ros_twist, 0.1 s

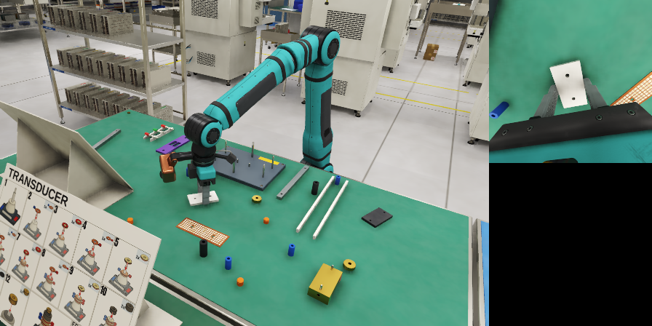R 591 -383 817, 0 0 -100, 87 49 0, 49. Camera 1453 -149 1460, -86 -11 -50, -16 99 6

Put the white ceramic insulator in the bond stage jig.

twist: {linear: {x: -0.033, y: 0.013, z: 0.213}, angular: {x: -0.07, y: -0.04, z: -0.88}}
gripper: {position: 0.039}
